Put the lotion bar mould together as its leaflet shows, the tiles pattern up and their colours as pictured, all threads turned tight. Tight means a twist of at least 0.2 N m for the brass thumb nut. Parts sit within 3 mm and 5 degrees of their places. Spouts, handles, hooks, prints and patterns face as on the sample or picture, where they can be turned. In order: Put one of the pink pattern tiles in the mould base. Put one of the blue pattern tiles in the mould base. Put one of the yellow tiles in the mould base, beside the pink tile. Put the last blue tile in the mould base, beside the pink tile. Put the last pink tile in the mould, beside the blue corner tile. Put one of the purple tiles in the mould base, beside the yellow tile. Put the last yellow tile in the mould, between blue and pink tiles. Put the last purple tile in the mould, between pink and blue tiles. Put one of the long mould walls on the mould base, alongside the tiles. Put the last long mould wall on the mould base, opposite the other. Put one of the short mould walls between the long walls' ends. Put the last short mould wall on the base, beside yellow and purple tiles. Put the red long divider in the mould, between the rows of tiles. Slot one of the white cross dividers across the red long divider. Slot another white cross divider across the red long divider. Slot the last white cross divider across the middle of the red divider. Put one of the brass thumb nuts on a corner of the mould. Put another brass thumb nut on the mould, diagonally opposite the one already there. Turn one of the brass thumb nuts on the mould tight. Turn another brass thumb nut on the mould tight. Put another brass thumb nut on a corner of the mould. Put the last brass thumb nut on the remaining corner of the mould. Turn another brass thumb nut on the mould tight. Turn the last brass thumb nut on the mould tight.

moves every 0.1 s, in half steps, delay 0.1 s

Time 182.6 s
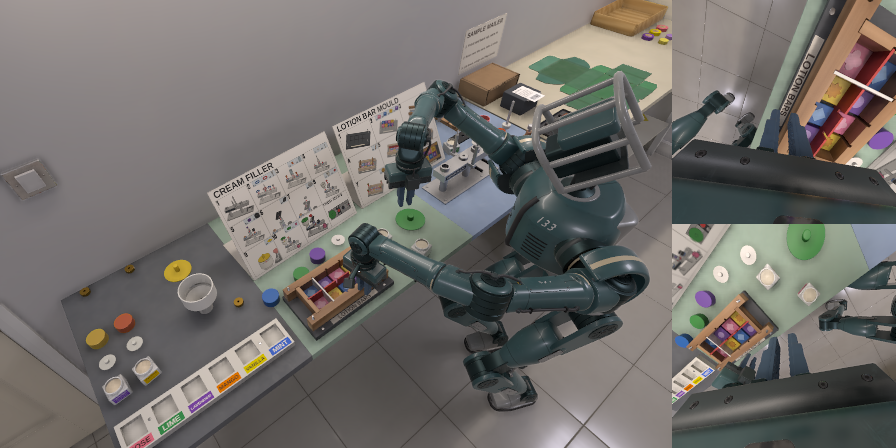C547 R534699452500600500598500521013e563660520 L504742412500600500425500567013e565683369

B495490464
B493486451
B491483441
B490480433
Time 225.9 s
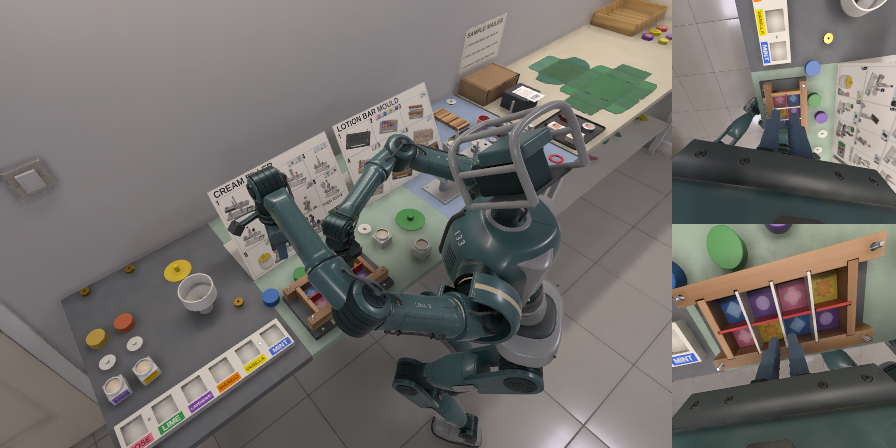C547 R489741421500600500578500562013e531679482 L456688402500600501467499594013e500659348

hold
B500500497
B500500489
B499500477
B499500465
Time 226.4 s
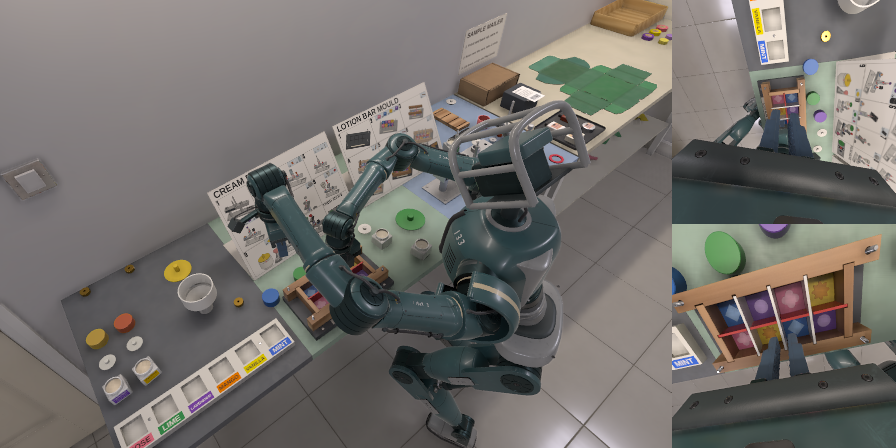C547 R490741424500600500580500560013e534679485 L455688407500600501470499595013e498659351

B499500453
B499500444
B499500437
B499500431
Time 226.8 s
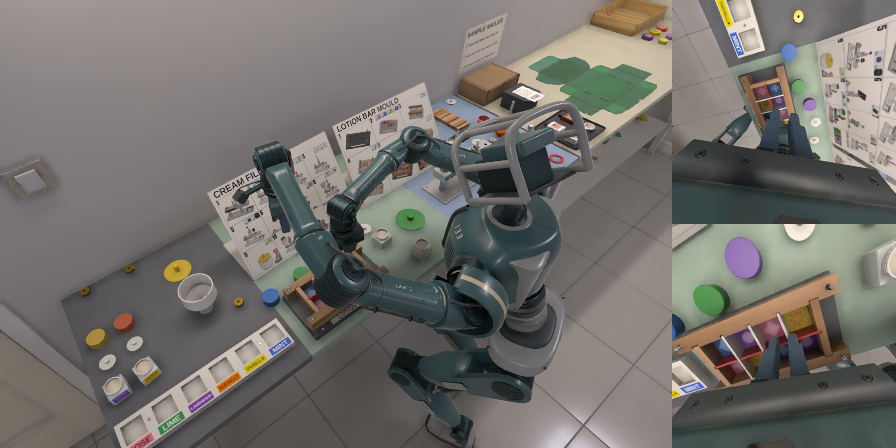C547 R493741442500600500589500545013e547679494 L457688430501600501486499599013e489659368

B499500427
B499500425
B498499426
B498499428
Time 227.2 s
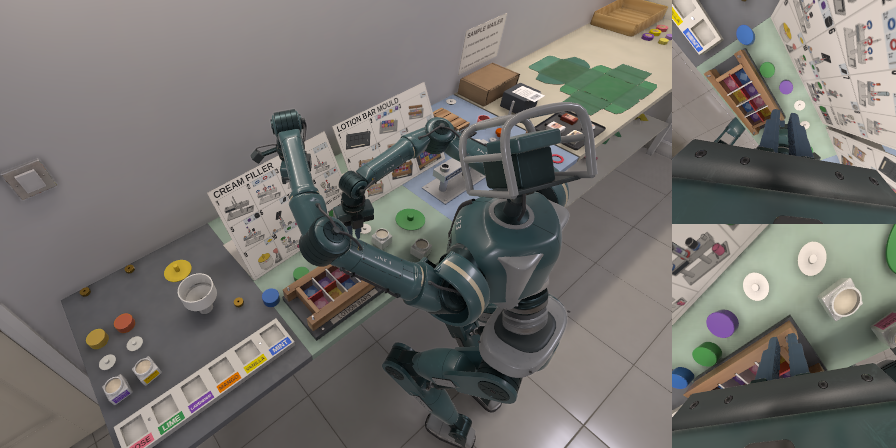C547 R503741464500600500597500524013e567679503 L464688462501600500509500600013e482659393

B499500432
B499501438
B499500447
B499500455
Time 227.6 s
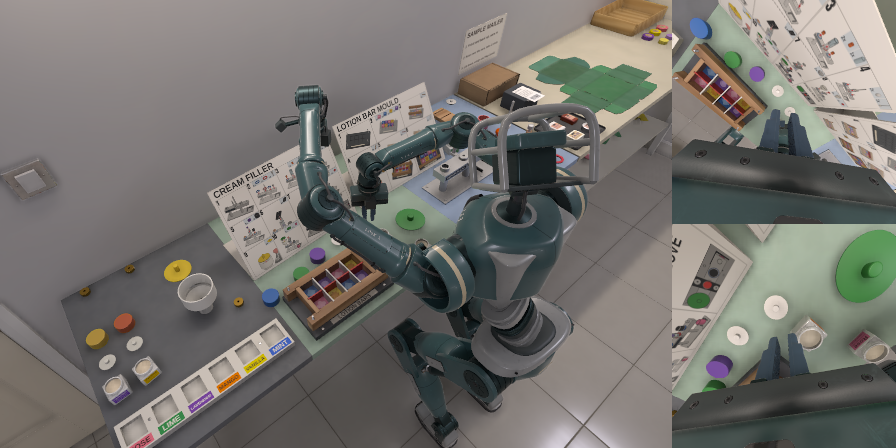C547 R514741481500600500600500505013e584679507 L476688486501600500528500596013e481659416

B499500466
B500500478
B500500491
hold
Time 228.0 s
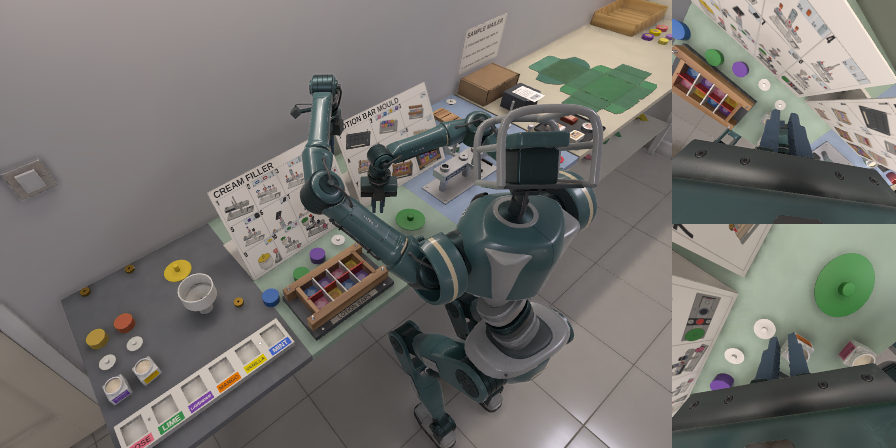C547 R520741487500600500600500497013e591679507 L482688495501600500535500594013e481659424

hold
hold
hold
R506498509500496500528
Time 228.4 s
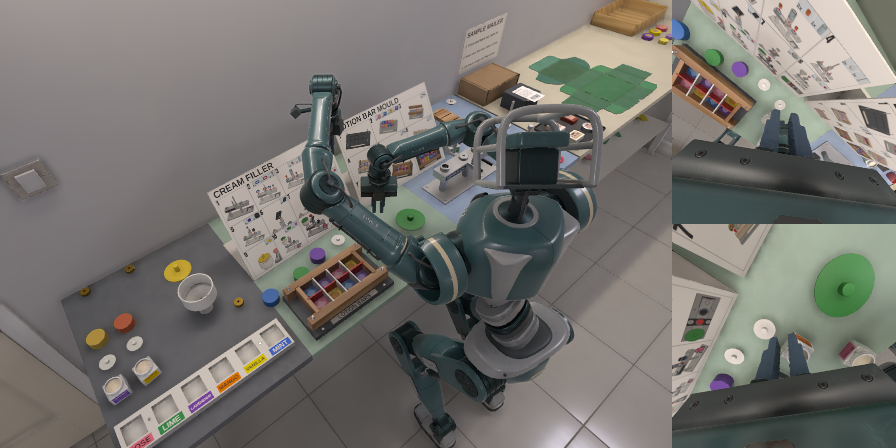C547 R520741487500600500600500497013e591679507 L482688494501600500535499594013e481659424

R515494521500490500500
R530490540500484500500
R542488558500476500500
R551486572500470500500
